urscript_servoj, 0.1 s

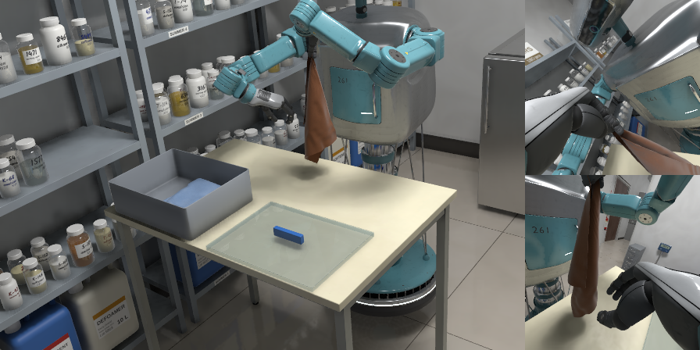R joints 84 18 -62 62 117 -105 -46, 455 -75 244, -47 -6 -88, -27 96 8, 33, tips 15 23 124, 21 71 125, 4 71 125. L joints 98 9 -53 83 134 -99 -50, 334 -20 424, -21 -16 -96, 76 59 -26, 0, tips 7 -53 121, 20 -38 121, 6 -58 131. Torso joints 301. Base. Camera 1858 1116 953, -66 -61 -44, -63 76 -12
servoj([1.4634, 0.3076, -1.0775, 1.0872, 2.0488, -1.8242, -0.7954]) # right
rq_move(167) # right
set_thumb([0.015, 0.023, 0.124]) # right
set_index([0.021, 0.071, 0.125]) # right
set_middle([0.004, 0.071, 0.125]) # right
servoj([1.7111, 0.1611, -0.9269, 1.4468, 2.3386, -1.7199, -0.8654]) # left
rq_move(255) # left
set_thumb([0.007, -0.053, 0.121]) # left
set_index([0.020, -0.038, 0.121]) # left
set_middle([0.006, -0.058, 0.131]) # left
set_torso([0.301])
set_base([0.000, 0.000, 0.0000])

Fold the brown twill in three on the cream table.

servoj([1.4850, 0.2450, -1.1000, 1.0114, 2.0433, -1.8678, -0.8166]) # right
rq_move(168) # right
servoj([1.7253, 0.1428, -0.9460, 1.4257, 2.3616, -1.7336, -0.8990]) # left
set_thumb([0.018, -0.073, 0.111]) # left
set_index([0.019, -0.029, 0.115]) # left
set_middle([0.005, -0.037, 0.119]) # left
